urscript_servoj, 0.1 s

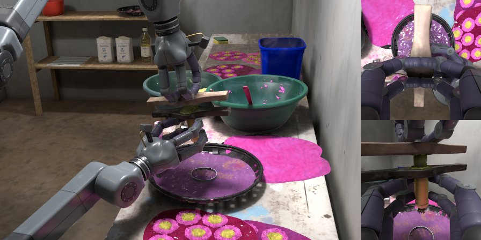R joints 12 2 -56 104 11 -5 84, 570 314 912, 51 83 23, 84 -54 11, 24, tips 20 -21 175, 22 23 175, -22 23 175, -22 -20 174. L joints -12 128 17 109 -64 73 -71, 560 312 987, 20 9 -98, -13 -98 -11, 0, tips 22 6 152, 22 -7 152, -22 -8 152, -22 6 152. Torso joints 482. Camera 749 -736 1380, -18 90 -39, 98 18 -4
servoj([0.2029, 0.0357, -0.9738, 1.8113, 0.1948, -0.0916, 1.4620]) # right
rq_move(215) # right
set_thumb([0.020, -0.021, 0.175]) # right
set_index([0.022, 0.023, 0.175]) # right
set_middle([-0.022, 0.023, 0.175]) # right
set_ring([-0.022, -0.020, 0.174]) # right
servoj([-0.2042, 2.2340, 0.3016, 1.8939, -1.1123, 1.2708, -1.2341]) # left
rq_move(255) # left
set_thumb([0.022, 0.006, 0.152]) # left
set_index([0.022, -0.007, 0.152]) # left
set_middle([-0.022, -0.008, 0.152]) # left
set_ring([-0.022, 0.006, 0.152]) # left
set_torso([0.482])

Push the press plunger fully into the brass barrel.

servoj([0.2122, 0.0191, -0.9719, 1.8391, 0.1867, -0.0912, 1.4633]) # right
rq_move(239) # right
set_thumb([0.022, 0.008, 0.160]) # right
set_index([0.022, -0.018, 0.153]) # right
set_middle([-0.022, -0.017, 0.154]) # right
set_ring([-0.022, 0.018, 0.153]) # right
servoj([-0.2342, 2.2260, 0.2802, 1.9092, -1.1377, 1.2317, -1.2243]) # left
set_thumb([0.022, -0.009, 0.143]) # left
set_index([0.022, 0.017, 0.137]) # left
set_middle([-0.022, 0.016, 0.138]) # left
set_ring([-0.022, -0.016, 0.138]) # left
